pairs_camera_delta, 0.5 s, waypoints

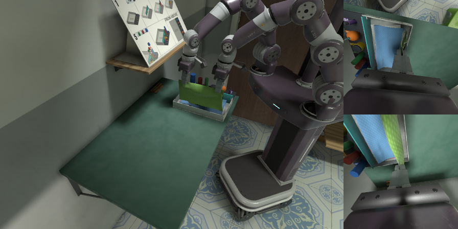R 66 -174 1051, -11 73 68, -46 57 -68, 2. L 227 -123 985, -6 75 66, -46 57 -68, 3. Base. Camera 704, -1 -77 -64

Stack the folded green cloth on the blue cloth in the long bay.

R: position x=+25 y=+28 z=+90 rotation rx=-0.4 ry=-0.5 rz=+0.4 grip=-2 | L: position x=+27 y=+28 z=+89 rotation rx=-0.6 ry=-0.2 rz=+0.9 grip=-3 | base forward=+0 left=+0 turn_left=+0.0
